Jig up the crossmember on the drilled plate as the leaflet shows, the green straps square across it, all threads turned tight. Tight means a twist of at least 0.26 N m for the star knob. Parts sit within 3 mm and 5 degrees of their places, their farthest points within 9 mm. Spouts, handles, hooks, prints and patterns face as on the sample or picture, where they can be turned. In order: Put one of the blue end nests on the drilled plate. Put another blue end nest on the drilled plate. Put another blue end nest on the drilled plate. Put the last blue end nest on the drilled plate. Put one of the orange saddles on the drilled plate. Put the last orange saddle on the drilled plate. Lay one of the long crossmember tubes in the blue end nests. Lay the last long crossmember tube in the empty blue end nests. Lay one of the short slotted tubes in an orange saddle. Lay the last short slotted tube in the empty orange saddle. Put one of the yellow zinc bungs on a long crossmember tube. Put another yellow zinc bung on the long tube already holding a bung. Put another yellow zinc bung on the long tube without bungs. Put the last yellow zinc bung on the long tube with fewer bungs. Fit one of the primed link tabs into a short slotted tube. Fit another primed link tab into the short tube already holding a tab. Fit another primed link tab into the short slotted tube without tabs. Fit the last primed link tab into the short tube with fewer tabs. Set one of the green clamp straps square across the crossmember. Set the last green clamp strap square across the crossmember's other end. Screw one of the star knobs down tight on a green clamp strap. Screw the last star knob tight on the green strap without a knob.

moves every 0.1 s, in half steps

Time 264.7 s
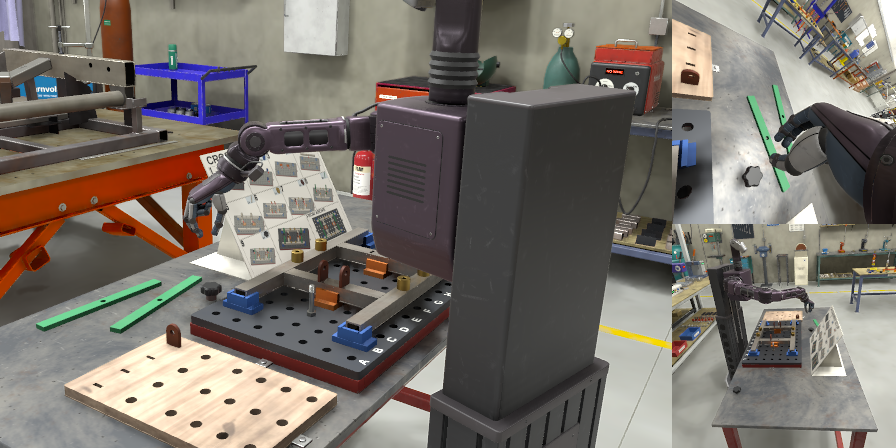C518 R439612580501600503404501474016t513525604i520553605m506553605r492534555l482533550e526562590

R487500404499458498500
R489500403499458498500
R489500403497460499500
R489500403497460499500
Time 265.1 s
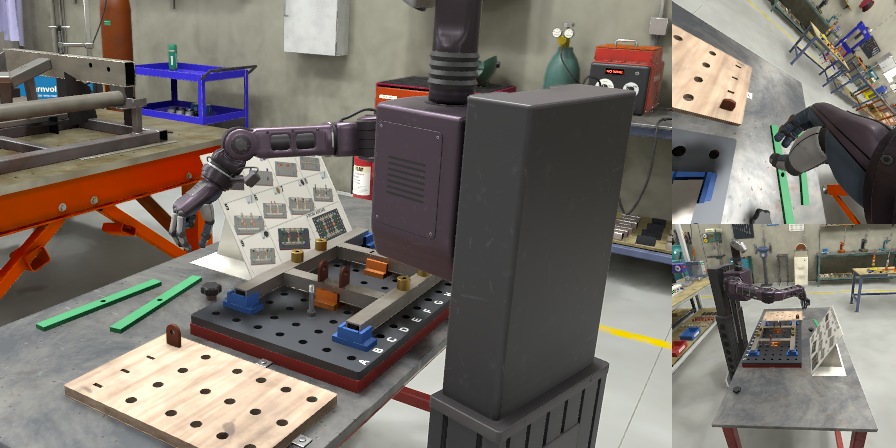C518 R436612561501600502415502447016t513525604i520553605m506553605r492534555l482533550e520565585

R487500404497460499500e457502465
R487506404498458501500
R488514406500460500500
R490538412500462500500
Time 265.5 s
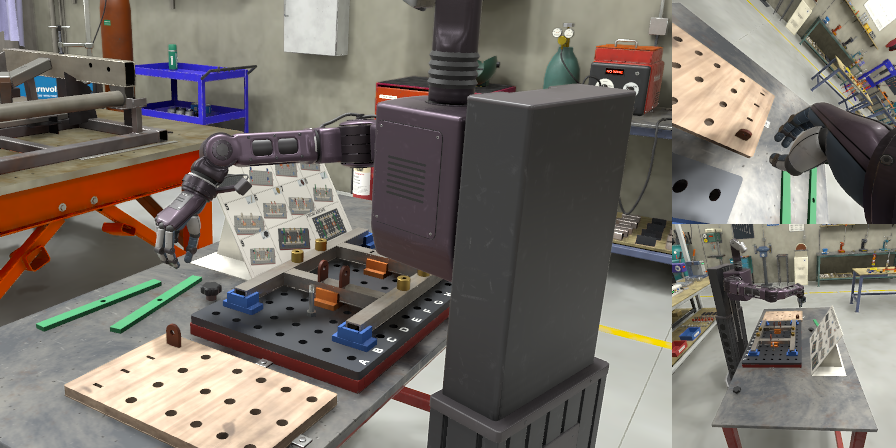C518 R434614542500600501433501426016t513525604i520553605m506553605r492534555l482533550e511566578

R492560423498468501500
R495574447498478501500
R498570471500488500500
R500558488500494500500
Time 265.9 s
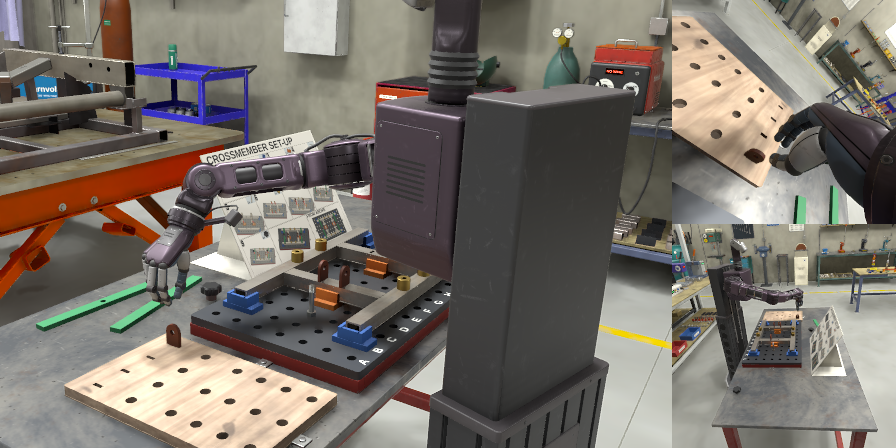C518 R432626531500600500446500416016t513525604i520553605m506553605r492534555l482533550e506575569

R500540496
R499522498
R501510497
hold
